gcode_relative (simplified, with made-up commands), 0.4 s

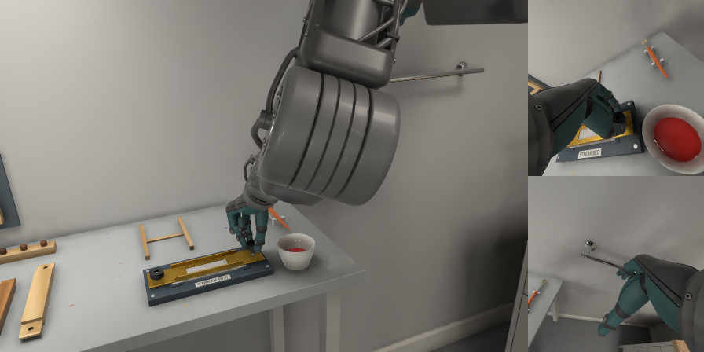R 408 -23 394, 6 12 -99, 97 -24 3, 96, tips 15 -12 123, 21 106 124, 4 106 125, -13 107 122. L 290 351 53, 1 1 -100, -95 -30 -1, 20, tips 16 -28 125, 24 -64 126, 7 -62 126, -10 -43 56. Camera -428 551 477, 89 -29 -35, -33 -94 -5

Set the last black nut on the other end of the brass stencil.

T2 G91 G1 X0.0 Y0.1 Z-7.2 A0.2 B0.5 C0.0 S5.2
